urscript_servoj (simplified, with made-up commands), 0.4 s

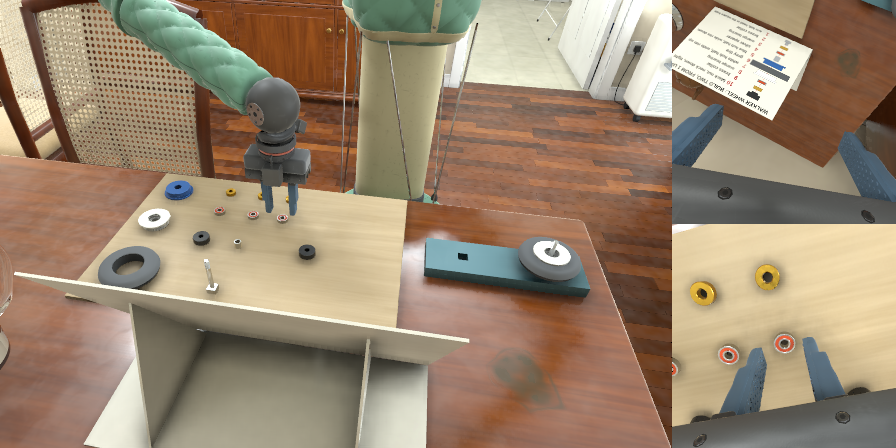R joints 78 53 -98 107 -103 75 -118, 727 -272 43, 0 0 -100, 10 99 0, 36. L joints 93 31 -69 83 88 -86 52, 934 74 512, 30 -33 -90, 5 94 -33, 110. Torso joints 682. Camera 1414 -125 578, -77 -5 -64, -7 100 1
right: servoj([1.3672, 0.9192, -1.7179, 1.8639, -1.7947, 1.3095, -2.0538])
right: rq_move(172)
left: servoj([1.6307, 0.5361, -1.2041, 1.4518, 1.5282, -1.5071, 0.9161])
left: rq_move(0)
set_torso([0.682])

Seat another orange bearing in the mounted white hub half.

right: servoj([1.3553, 0.9133, -1.7211, 1.8541, -1.8040, 1.2988, -2.0544])
